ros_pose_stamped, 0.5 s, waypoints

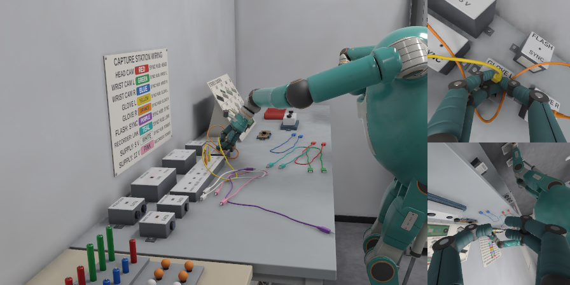R 221 -596 984, 15 73 -67, -88 40 24, 19, tips 0 -18 129, 12 17 131, -12 17 131. L 659 52 846, 60 16 -78, 48 -86 20, 1, tips 0 10 143, 12 -15 147, -12 -2 142. Base. Camera 228 1692 1275, 26 -94 -24, -96 -26 -3
right_pose: {position: {x: 0.2210, y: -0.5962, z: 0.9837}, orientation: {x: -0.454, y: 0.792, z: 0.308, w: 0.269}}
right_gripper: {position: 0.0186}
right_thumb: {thumb_x: 0.0000, thumb_y: -0.0185, thumb_z: 0.1293}
right_index: {index_x: 0.0115, index_y: 0.0171, index_z: 0.1306}
right_middle: {middle_x: -0.0115, middle_y: 0.0173, middle_z: 0.1312}
left_pose: {position: {x: 0.6586, y: 0.0519, z: 0.8460}, orientation: {x: 0.905, y: 0.268, z: 0.330, w: 0.012}}
left_gripper: {position: 0.0014}
left_thumb: {thumb_x: 0.0000, thumb_y: 0.0098, thumb_z: 0.1430}
left_index: {index_x: 0.0115, index_y: -0.0151, index_z: 0.1471}
left_middle: {middle_x: -0.0115, middle_y: -0.0023, middle_z: 0.1424}
base: {forward: 0.0000, left: 0.0000, turn_left: 0.000}

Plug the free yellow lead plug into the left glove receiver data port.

right_pose: {position: {x: 0.2207, y: -0.5958, z: 0.9839}, orientation: {x: -0.454, y: 0.792, z: 0.308, w: 0.269}}
right_gripper: {position: 0.0185}
right_thumb: {thumb_x: 0.0000, thumb_y: -0.0184, thumb_z: 0.1293}
right_index: {index_x: 0.0115, index_y: 0.0174, index_z: 0.1309}
right_middle: {middle_x: -0.0115, middle_y: 0.0171, middle_z: 0.1311}
left_pose: {position: {x: 0.6559, y: 0.0540, z: 0.8600}, orientation: {x: 0.911, y: 0.209, z: 0.350, w: 0.070}}
left_gripper: {position: 0.0238}
left_thumb: {thumb_x: 0.0000, thumb_y: 0.0217, thumb_z: 0.1454}
left_index: {index_x: 0.0115, index_y: -0.0199, index_z: 0.1464}
left_middle: {middle_x: -0.0115, middle_y: -0.0200, middle_z: 0.1469}
base: {forward: -0.0001, left: 0.0001, turn_left: 0.000}
